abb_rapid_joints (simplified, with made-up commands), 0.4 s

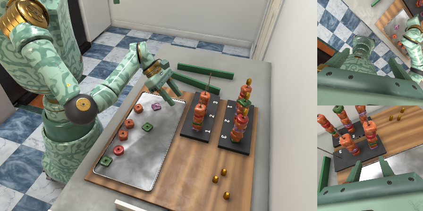R joints 41 49 -47 117 55 -121 -55, 514 -342 945, 55 -43 -71, -63 -77 -2, 48. L joints 132 1 -87 88 164 -115 127, 342 -67 1237, 0 0 -100, 0 -100 0, 110. Torso joints 346. Base. Camera 340 -984 1539, 12 71 -69, 98 -17 0
T_ROB_R: MoveAbsJ [41.2,48.5,-47.1,117.1,55.0,-121.3,-54.7], v10, fine, tool0;
T_ROB_R: g_MoveTo 48.0;
T_ROB_L: MoveAbsJ [132.2,1.2,-87.4,88.1,164.0,-115.0,127.1], v10, fine, tool0;
T_ROB_L: g_MoveTo 110.0;
Set_torso [346.0];
Set_base [0.0,0.0,0.0];

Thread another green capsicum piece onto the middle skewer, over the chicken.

T_ROB_R: MoveAbsJ [28.4,54.6,-46.3,125.4,53.6,-127.3,-38.4], v300, fine, tool0;
Set_base [0.1,0.1,0.0];
